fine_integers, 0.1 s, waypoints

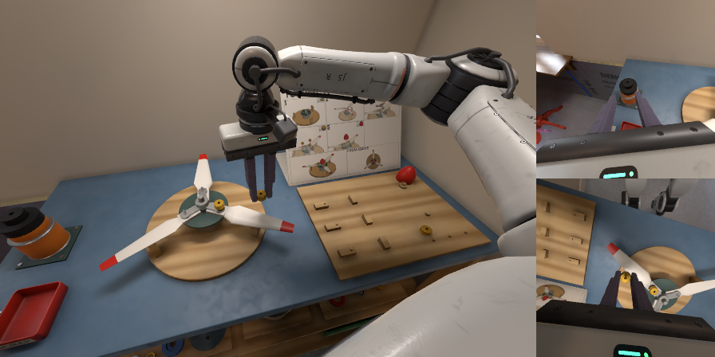R 443 -181 153, -1 0 -100, 14 99 0, 23. L 542 304 225, 74 9 -67, 12 -99 0, 43. Base. Head -28 42. Camera 144 -39 493, 66 -35 -67, -47 -88 0
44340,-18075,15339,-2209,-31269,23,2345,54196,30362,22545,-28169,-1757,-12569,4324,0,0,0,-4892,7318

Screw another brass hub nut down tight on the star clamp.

46732,-13344,15639,114,-31428,87,0,54213,30322,22550,-28183,-1749,-12576,4324,6,-2,0,-4767,7302
